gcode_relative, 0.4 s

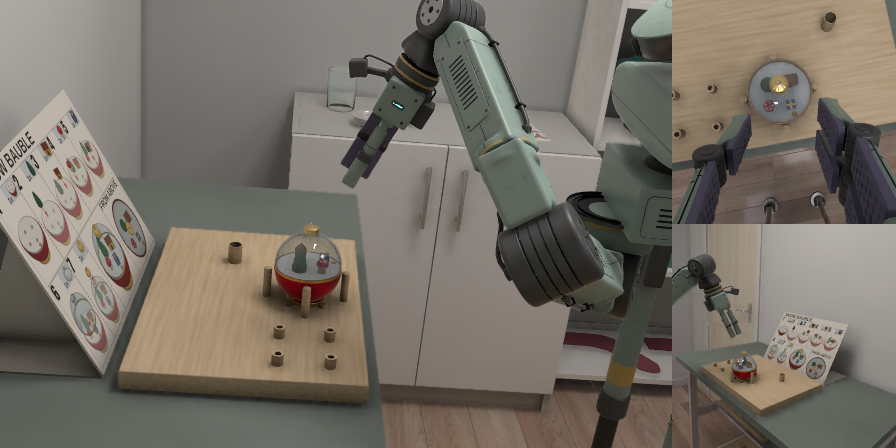R 598 4 245, 42 -5 -91, -13 -99 0, 50. Camera 618 1220 671, 0 -92 -39, -100 -4 9

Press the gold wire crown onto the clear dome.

M2
